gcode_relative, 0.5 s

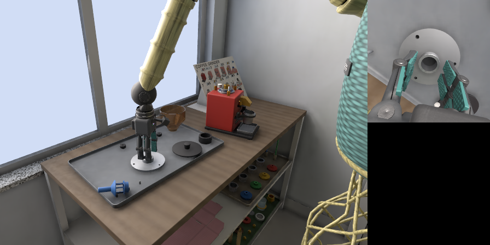R 757 -45 836, 0 -1 -100, 21 -98 1, 52. Base. Camera 301 628 1327, 38 -83 -42, -91 -42 1

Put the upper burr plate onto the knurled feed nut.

G91 G1 X1.0 Y0.3 Z-8.8
